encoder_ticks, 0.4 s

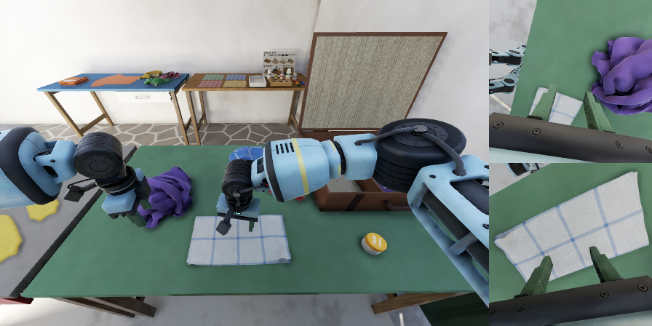R joints 115 9 -110 97 -87 69 -84, 424 16 892, -1 1 -100, 16 99 1, 62. L joints 122 60 -106 120 92 -82 -20, 416 279 970, -1 0 -100, 98 19 -1, 44. Torso joints 453. Base. Head 0 41. Camera 170 0 1375, 75 0 -66, 0 -100 0
3360,2145,793,3149,1055,2837,1096,62,3438,2731,846,3418,3097,1110,1822,44,453,0,0,2048,2047,2519

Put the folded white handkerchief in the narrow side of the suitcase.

3308,2128,764,3109,1013,2806,1002,65,3438,2731,846,3418,3096,1110,1823,44,453,0,0,2048,2047,2520
